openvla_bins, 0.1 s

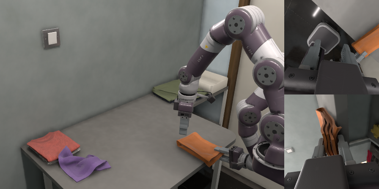R 367 282 1447, -70 -12 70, 13 94 30, 30. L 162 128 1154, -3 90 43, 25 -41 88, 49. Base. Camera 1667, 2 -90 -43

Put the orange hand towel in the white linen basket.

129 128 128 128 128 128 80 128 128 128 128 128 128 133 128 128 128
